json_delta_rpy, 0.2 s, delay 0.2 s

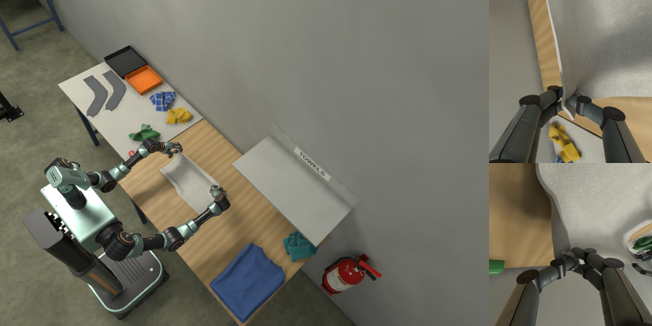R 692 -180 116, 41 57 -71, -63 74 24, 0, tips 0 -3 141, 12 9 146, -12 6 144. L 693 182 116, 68 -19 -70, -68 19 -71, 0, tips 0 3 141, 12 -4 144, -12 -7 144. Base. Camera 61 -795 1944, 41 30 -86, 71 -69 10

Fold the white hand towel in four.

{"right": {"position": {"x": -7.5, "y": 0.4, "z": 0.0}, "rotation": {"roll": -2.8, "pitch": 0.6, "yaw": 1.6}}, "left": {"position": {"x": -10.8, "y": 0.4, "z": -1.2}}}
